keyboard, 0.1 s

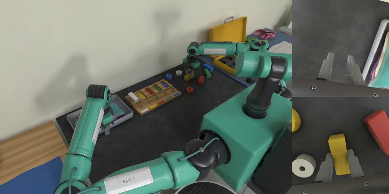R 302 870 1234, 0 100 0, 64 0 -76, 27. L -181 732 625, 0 100 1, -60 -1 80, 26. Base. Camera 1748, 0 65 76, 100 0 0

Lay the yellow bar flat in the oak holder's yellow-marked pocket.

R> r5 x6
